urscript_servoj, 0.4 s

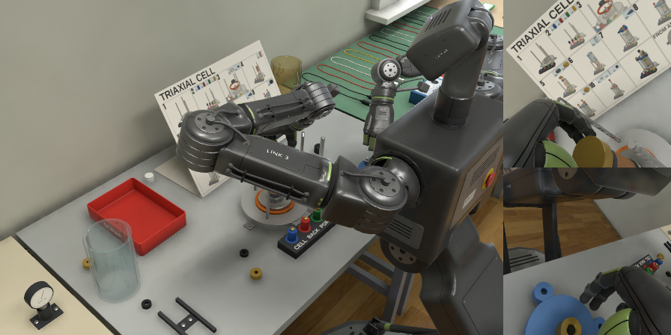R joints 82 77 -92 130 118 -73 -73, 251 -222 78, -2 -2 -100, -51 86 -1, 51, tips 15 14 124, 24 80 125, 6 80 125, -10 40 66, -22 39 60. L joints 108 34 -95 135 68 -92 105, 378 77 178, 0 0 -100, -100 -6 0, 40, tips 16 -18 124, 24 -73 125, 6 -73 125, -10 -43 56, -22 -42 51. Torso joints 363. Base. Camera -288 909 965, 53 -59 -62, -74 -67 1
servoj([1.4323, 1.3352, -1.6023, 2.2685, 2.0616, -1.2657, -1.2822]) # right
rq_move(120) # right
set_thumb([0.015, 0.014, 0.124]) # right
set_index([0.024, 0.080, 0.125]) # right
set_middle([0.006, 0.080, 0.125]) # right
set_ring([-0.010, 0.040, 0.066]) # right
set_little([-0.022, 0.039, 0.060]) # right
servoj([1.8902, 0.5854, -1.6632, 2.3578, 1.1907, -1.6067, 1.8378]) # left
rq_move(149) # left
set_thumb([0.016, -0.018, 0.124]) # left
set_index([0.024, -0.073, 0.125]) # left
set_middle([0.006, -0.073, 0.125]) # left
set_ring([-0.010, -0.043, 0.056]) # left
set_little([-0.022, -0.042, 0.051]) # left
set_torso([0.363])
set_base([0.000, 0.000, 0.0000])

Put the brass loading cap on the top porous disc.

rq_move(119) # right
servoj([1.8753, 0.5813, -1.6665, 2.3390, 1.2044, -1.5971, 1.8128]) # left
rq_move(188) # left
set_thumb([0.016, -0.040, 0.119]) # left
set_index([0.023, -0.062, 0.123]) # left
set_middle([0.006, -0.063, 0.122]) # left
set_ring([-0.010, -0.042, 0.056]) # left
